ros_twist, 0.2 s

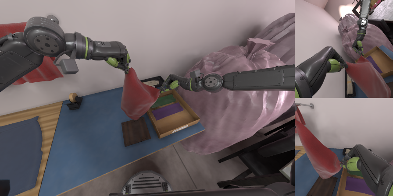R 481 -98 1085, -1 70 -71, 96 21 20, 0, tips 13 41 125, 17 50 125, 7 45 63, -10 43 56, -22 42 51. L 452 56 1221, 32 -30 -90, -32 86 -40, 0, tips 8 -51 122, 19 -39 121, 6 -46 63, -10 -43 56, -22 -41 51. Base. Head -3 46. Camera 103 -4 1424, 69 -4 -72, -5 -100 0

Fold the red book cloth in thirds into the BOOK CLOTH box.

right_twist: {linear: {x: 0.032, y: -0.092, z: 0.043}, angular: {x: -0.35, y: -0.18, z: 0.04}}
right_gripper: {position: 0.000}
right_thumb: {thumb_x: 0.000, thumb_y: 0.000, thumb_z: 0.000}
right_index: {index_x: 0.000, index_y: 0.000, index_z: 0.000}
right_middle: {middle_x: 0.000, middle_y: 0.000, middle_z: 0.000}
right_ring: {ring_x: 0.000, ring_y: 0.000, ring_z: 0.000}
right_little: {little_x: 0.000, little_y: 0.000, little_z: 0.000}
left_twist: {linear: {x: -0.002, y: -0.056, z: -0.023}, angular: {x: -0.17, y: 0.16, z: 0.55}}
left_gripper: {position: 0.000}
left_thumb: {thumb_x: 0.000, thumb_y: 0.000, thumb_z: 0.000}
left_index: {index_x: 0.000, index_y: 0.000, index_z: 0.000}
left_middle: {middle_x: 0.000, middle_y: 0.000, middle_z: 0.000}
left_ring: {ring_x: 0.000, ring_y: 0.000, ring_z: 0.000}
left_little: {little_x: 0.000, little_y: 0.000, little_z: 0.000}
cmd_vel: {linear: {x: 0.000, y: 0.000}, angular: {z: 0.00}}
head: {pan: 0.00, tilt: 0.00}
